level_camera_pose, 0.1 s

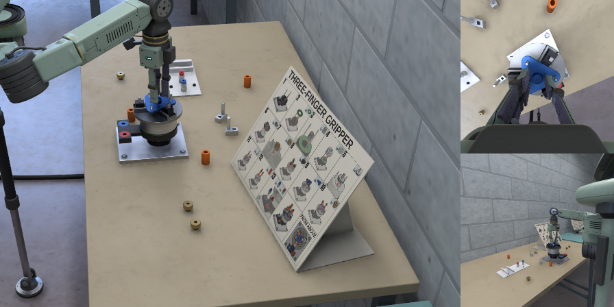R -161 981 1639, 0 100 0, -35 0 -94, 28. Base. Camera 1139, 1 58 81, 100 -3 0
R460745660500600500465500406028 B500500500

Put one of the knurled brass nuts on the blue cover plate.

R460741660500600500466500406028
